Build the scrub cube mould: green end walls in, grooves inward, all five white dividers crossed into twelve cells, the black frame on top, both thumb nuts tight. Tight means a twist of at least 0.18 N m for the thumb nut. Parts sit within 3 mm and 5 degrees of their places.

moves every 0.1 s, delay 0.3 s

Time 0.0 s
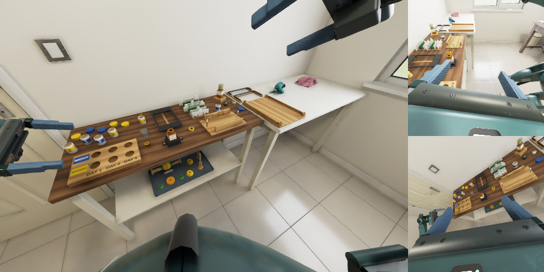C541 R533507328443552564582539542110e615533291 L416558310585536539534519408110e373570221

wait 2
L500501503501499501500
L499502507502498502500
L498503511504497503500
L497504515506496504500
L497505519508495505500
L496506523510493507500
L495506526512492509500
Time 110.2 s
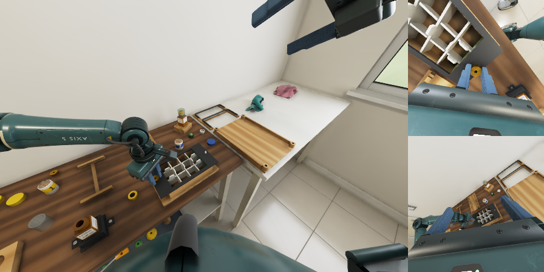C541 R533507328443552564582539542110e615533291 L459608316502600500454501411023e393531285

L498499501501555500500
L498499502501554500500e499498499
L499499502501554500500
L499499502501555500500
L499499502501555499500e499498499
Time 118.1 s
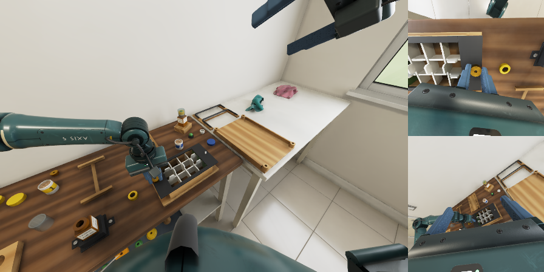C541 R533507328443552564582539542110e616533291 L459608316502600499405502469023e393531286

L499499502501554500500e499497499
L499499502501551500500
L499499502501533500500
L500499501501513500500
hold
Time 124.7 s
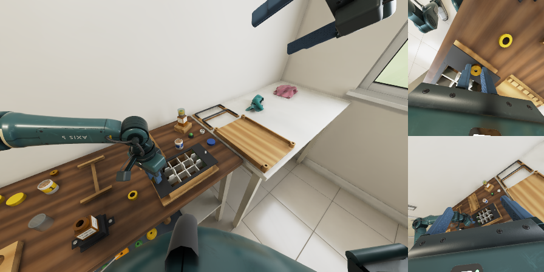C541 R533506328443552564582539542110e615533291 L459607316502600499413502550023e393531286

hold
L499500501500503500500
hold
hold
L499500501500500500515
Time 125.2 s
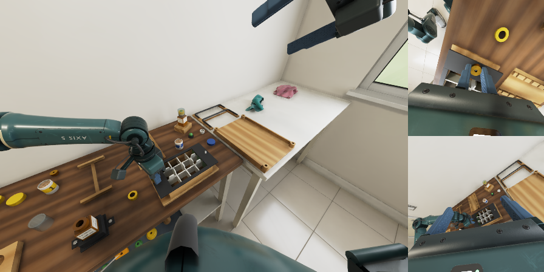C541 R533506328443552564582539542110e615533291 L459607316502600500423502564023e393531285

hold
hold
hold
L500498500
L497490501500496500500
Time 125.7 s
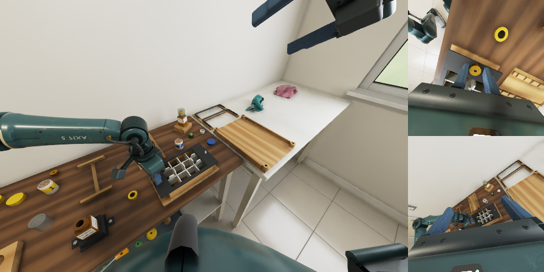C541 R533506328443552564582539542110e615533291 L459607316502600500424502564037e393531285

L493483501500492501504
L488483501499486502500
L485489501499483502500
L483495502499481502500
L483498501499480502500e494495493
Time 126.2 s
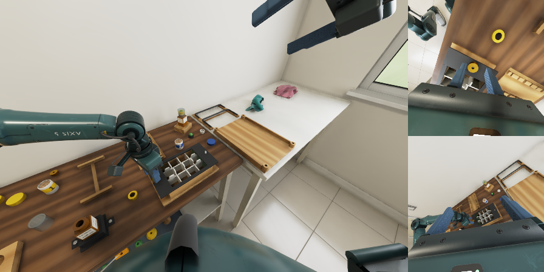C541 R533506328443552564582539542110e615533291 L457603316501600500419501559042e391529284

L483499501498480502500
L483499501498481502500
L483501501498481502500
L484500501499481502500
L484500501498480502500
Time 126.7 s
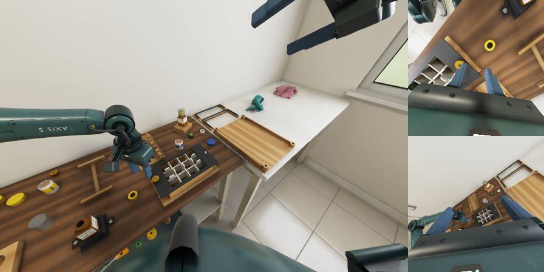C541 R533507328443552564582539542110e615533291 L448601317498600497404499527042e388527280

L484500501498480502500
L483500501498481502500
L483500501498481501500
L484500501498481501500
L484500500498481501500
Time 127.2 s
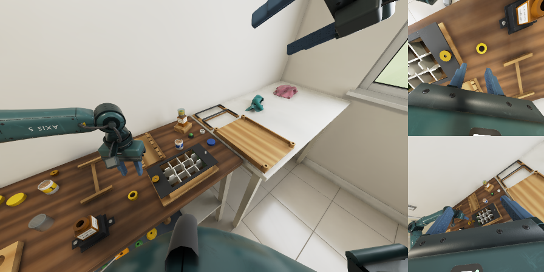C541 R533507328443552564582539542110e616533291 L439601318497600492400496492042e385528277

L484500501498481501500e495499493
L484500501498480500500e495497492
L485500501498480500500e495498492
L485500501498481500500e494502492
L484500501497481500500
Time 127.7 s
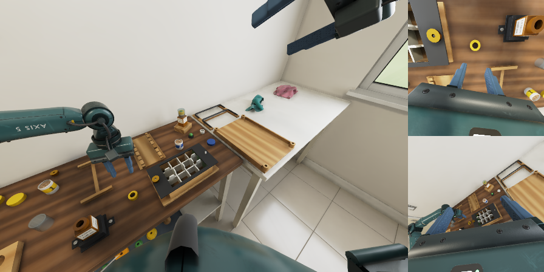C541 R533507328443552564582539542110e616533291 L431601318499599487409494459042e381528273

L485500501497481499500
L485500501498480499500
L485500502498481499500
L485500502498481499500
L485500502499481499500
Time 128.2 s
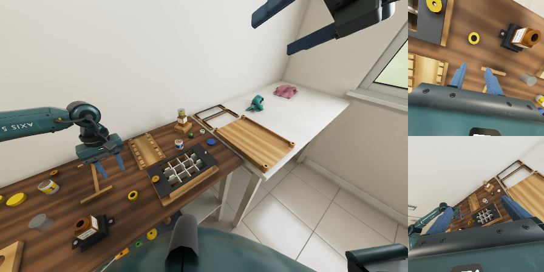C541 R533507328443552564582539542110e616533291 L423601319505598483429492430042e378529269

L485500502499480499500
L485500502499481498500
L485500502499481498500
L485500502499481498500
L485500502499480498500e495500489
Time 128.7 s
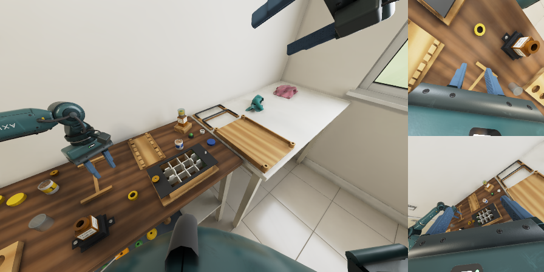C541 R533507328443552564582539542110e616533291 L415601320514598484458491410042e375531264

L485500502499480498500e495499488
L485500503500481498500
L485500503500481497500
L485500503500481497500
L485500503500481498500
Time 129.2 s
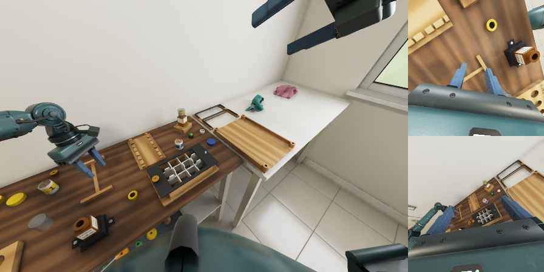C541 R533506328443552564582539542110e616533291 L407601321523597488491490401042e373531258

L485500503501480498500
L484500503501480498500
L484500503501481498500
L484500504501481498500
L484500504502481498500
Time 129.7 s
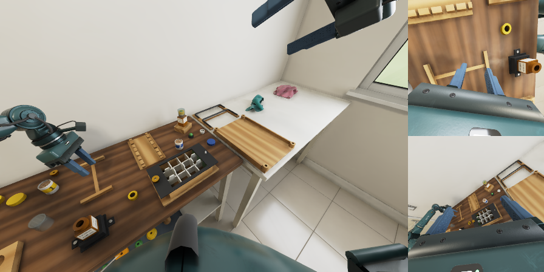C541 R533506328443552564582539542110e615533291 L399601323530595498526490404042e370533252

L484500504502480499500
L484500503502481499500
L484500503502481499500
L483500504502481499500
L484500504502482499500
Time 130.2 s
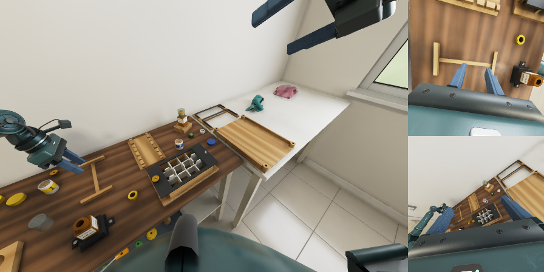C541 R533506328443552564582539542110e616533291 L391600325531594511557491418042e368535245

L489500502501488499500
hold
hold
hold
hold
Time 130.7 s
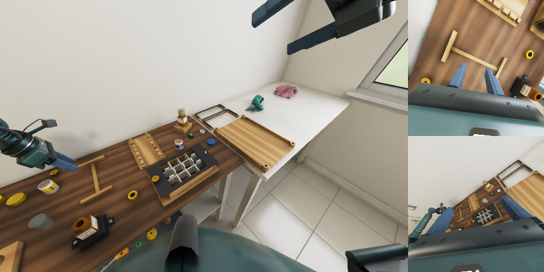C541 R533506328443552564582539542110e616533291 L383600326529593522577491437042e367536240

hold
L501501500
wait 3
L493500501501492500500
L486500502502484500500
L482500503503480500500
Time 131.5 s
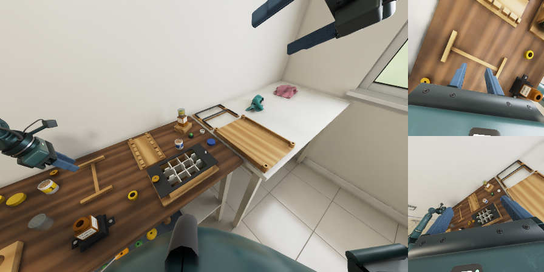C541 R533506328443552564582539542110e616533291 L384601326529593522577491437042e367536240

L482500504503480500500
L482500504503481500500
L481500504503481501500
L481500503502480501500
L482499503502480501500
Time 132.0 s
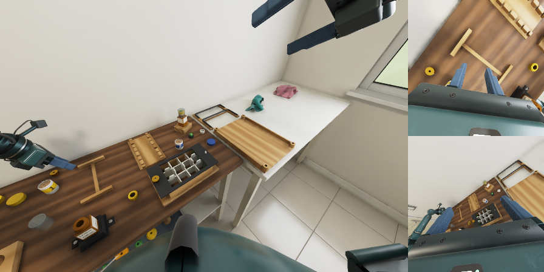C541 R533506328443552564582539542110e616533291 L377601327522592532590493458042e366537236

L482499503502481501500
L481500503502481501500
L480500502502480502500
L480500502502480502500
L481500502502480502500
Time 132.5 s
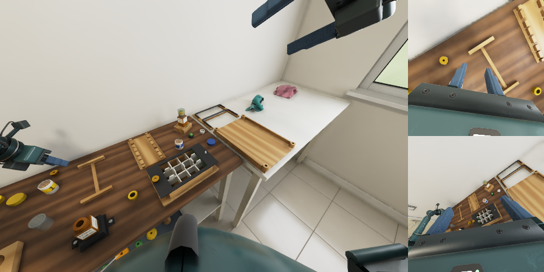C541 R533506328443552564582539542110e616533291 L368600329509591541599495491042e366538233

L481500502502480503500e501497501
L481500502502481503500e501496503
L481500502502481503500e501497505
L481502501502480502500e502499506
L481504501502480502500e501499508
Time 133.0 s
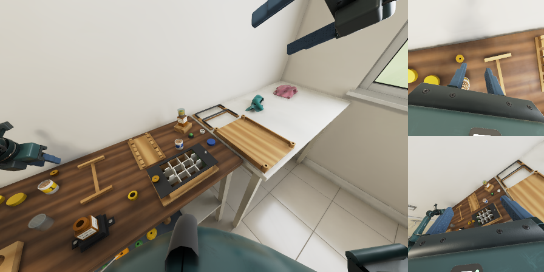C541 R533507328443552564582539542110e616533291 L358601330490589544596497527042e366538232

L482509500501482503500e501499510
L484515500501484503500e502498512
L489519500501489501500e501500511
L495519500501494500500
L499514500
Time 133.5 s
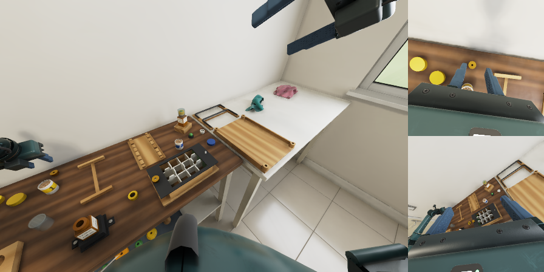C541 R533507328443552564582539542110e616533291 L348602331472587540582499557042e366537236

L500507500
hold
hold
hold
hold
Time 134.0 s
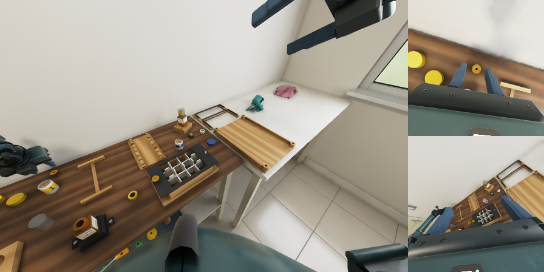C541 R533506328443552564582539542110e616533291 L345610331467587538575499566042e367537240

hold
L501507502
L502514504500500501500
L502518504
L501519503
L500517501
L500515500500500500460
L500509500500500500460
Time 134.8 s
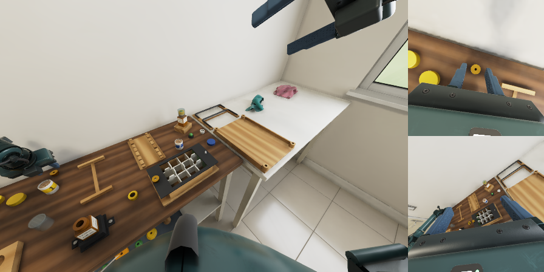C541 R533507328443552564582539542110e616533291 L345615332467586538575500566042e367538242

L500504501500500500460
hold
hold
hold
hold
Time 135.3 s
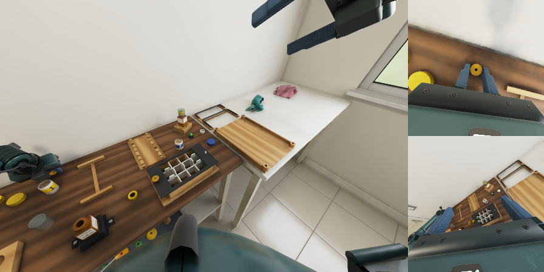C541 R533506328443552564582539542110e616533291 L345621333467586538575500566026e368539245

hold
L500488500
L501475500
L502459500
L506453500
L521459503
L538474504500501500500
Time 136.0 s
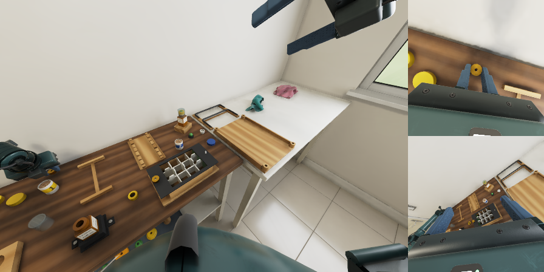C541 R533507328443552564582539542110e616533291 L346616333467586538575500566025e368538243

L550487505
L554495505
L556499506
L556499506
L556499505500501499500
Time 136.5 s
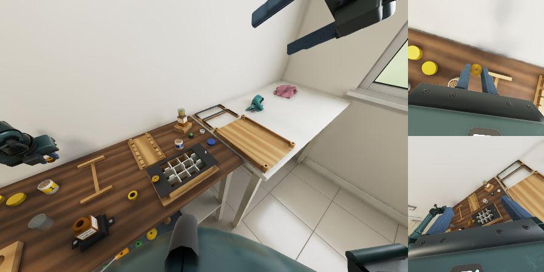C541 R533507328443552564582539542110e616533291 L359599334467586538576500565025e367536240

L555499505e509493528
L555499505500501500500e511492531
L555498506e513492533
L556499505500501500500e517494536
L556498505e520494537
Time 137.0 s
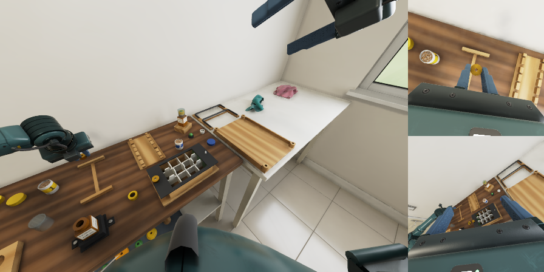C541 R533506328443552564582539542110e616533291 L388599336468587538576500565025e370534252

L555499505e522495537
L555499506e526497538
L555499506500501500500e531496538
L556498505
L556498505501501499500
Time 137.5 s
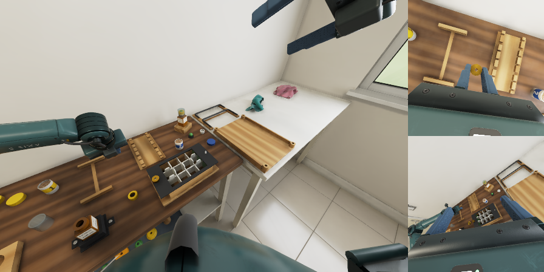C541 R533507328443552564582539542110e616533291 L417598339468587538577500564025e380531271

L555498505
L555499506
L556499506500501500500e545498528
L556499505
L555498505
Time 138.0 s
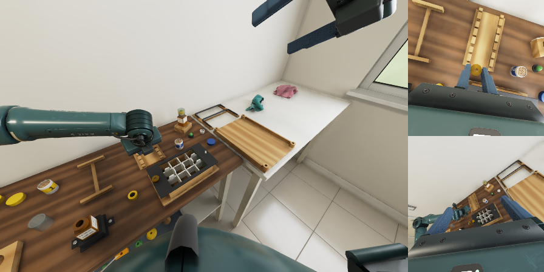C541 R533506328443552564582539542110e615532291 L446597341469587539578499563025e397530289

L555498505
L555498505501501499500
L556498505
L555499505
L553500505500501500500
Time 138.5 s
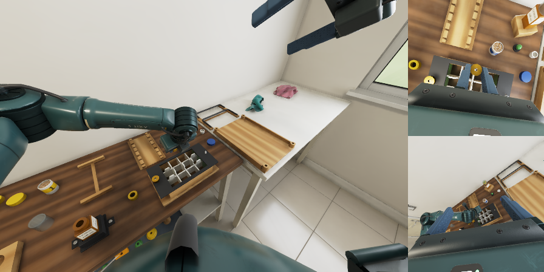C541 R533506328443552564582539542110e615533291 L475597344469587539578500563025e422531302

L547503504
L530509503
L513515502
L503513501
L501506500
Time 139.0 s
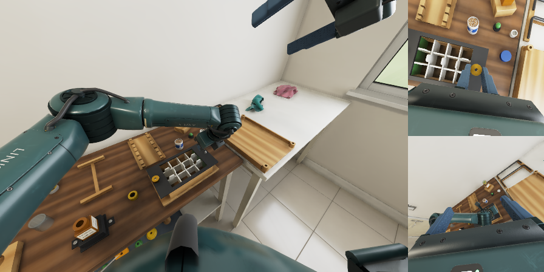C541 R533506328443552564582539542110e615533291 L503597346470587539579500562025e448534305

hold
hold
L499500500
hold
hold
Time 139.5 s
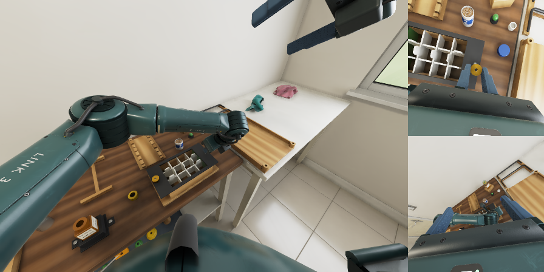C541 R533506328443552564582539542110e615533291 L507601346470587540579499561025e452537305

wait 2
L498502503
L495504506
L493506507
L493505507
L496504505
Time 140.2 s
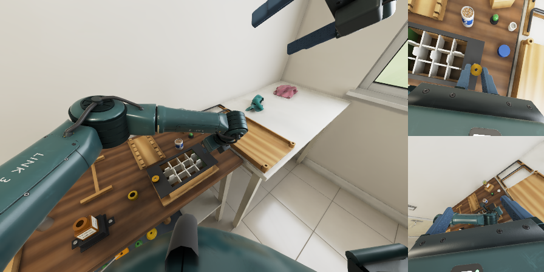C541 R533506328443552564582539542110e615533291 L506602347470587539579499561025e452537305

L498505502
L500507500
L500507500
L501505500
hold
